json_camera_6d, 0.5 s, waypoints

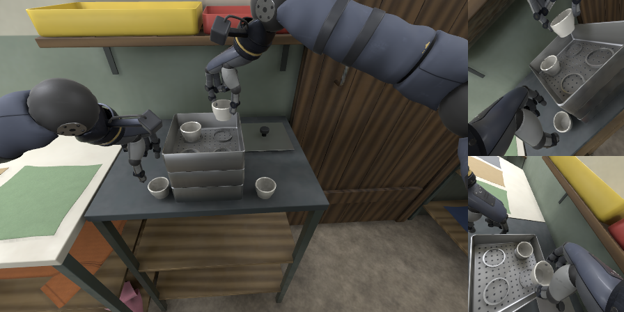R -26 -120 487, 0 77 64, -75 -43 51, 28, tips 15 17 124, 15 75 126, 6 45 64, -10 43 57, -22 42 52. L -193 20 476, 0 76 65, -12 64 -76, 41, tips 15 -9 125, 15 -85 125, 6 -44 74, -10 -40 66, -22 -39 59. Base. Head 0 40. Camera 422, 0 -77 -64
{"right": {"position": [-0.026, -0.120, 0.487], "rotation": [-0.666, 0.477, -0.573, -0.746, -0.426, 0.512], "gripper": 0.028, "thumb": [0.015, 0.017, 0.124], "index": [0.015, 0.075, 0.126], "middle": [0.006, 0.045, 0.064], "ring": [-0.010, 0.043, 0.057], "little": [-0.022, 0.042, 0.052]}, "left": {"position": [-0.193, 0.020, 0.476], "rotation": [0.993, 0.075, -0.088, -0.115, 0.641, -0.759], "gripper": 0.041, "thumb": [0.015, -0.009, 0.125], "index": [0.015, -0.085, 0.125], "middle": [0.006, -0.044, 0.074], "ring": [-0.010, -0.040, 0.066], "little": [-0.022, -0.039, 0.059]}, "base": [0.000, 0.000, 0.000], "head": [-0.001, 0.697]}

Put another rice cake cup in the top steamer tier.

{"right": {"position": [-0.029, -0.098, 0.505], "rotation": [-0.678, 0.471, -0.565, -0.735, -0.434, 0.520], "gripper": 0.012, "thumb": [0.015, 0.025, 0.123], "index": [0.016, 0.066, 0.124], "middle": [0.006, 0.045, 0.064], "ring": [-0.011, 0.042, 0.057], "little": [-0.022, 0.041, 0.052]}, "left": {"position": [-0.190, 0.047, 0.498], "rotation": [0.993, 0.075, -0.090, -0.117, 0.641, -0.758], "gripper": 0.041, "thumb": [0.015, -0.009, 0.124], "index": [0.015, -0.085, 0.125], "middle": [0.006, -0.044, 0.074], "ring": [-0.010, -0.040, 0.066], "little": [-0.021, -0.039, 0.059]}, "base": [-0.001, 0.000, 0.000], "head": [0.001, 0.697]}
